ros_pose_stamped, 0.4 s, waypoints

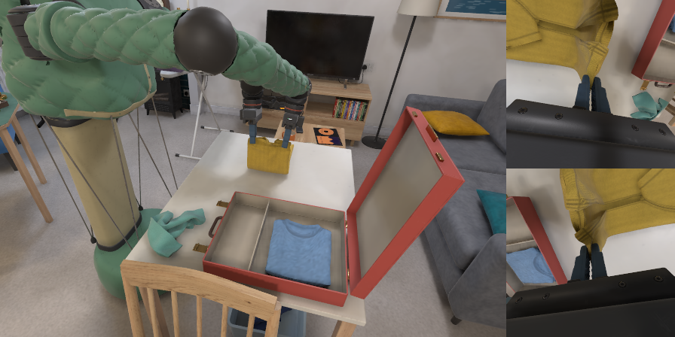R 738 -8 156, -9 -22 -97, 2 97 -22, 6. L 617 -11 156, 10 -22 -97, -1 -98 22, 5. Base. Camera 816 -924 668, -17 81 -57, 97 23 3
right_pose: {position: {x: 0.7381, y: -0.0083, z: 0.1562}, orientation: {x: -0.015, y: -0.993, z: 0.112, w: 0.045}}
right_gripper: {position: 0.0055}
left_pose: {position: {x: 0.6167, y: -0.0113, z: 0.1564}, orientation: {x: 0.993, y: 0.003, z: 0.049, w: 0.111}}
left_gripper: {position: 0.0054}
base: {forward: 0.0000, left: 0.0000, turn_left: 0.000}

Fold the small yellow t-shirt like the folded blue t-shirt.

right_pose: {position: {x: 0.7374, y: 0.0544, z: 0.1728}, orientation: {x: -0.021, y: -0.985, z: 0.166, w: 0.050}}
right_gripper: {position: 0.0048}
left_pose: {position: {x: 0.6156, y: 0.0524, z: 0.1732}, orientation: {x: 0.985, y: 0.006, z: 0.052, w: 0.166}}
base: {forward: -0.0002, left: -0.0001, turn_left: 0.000}
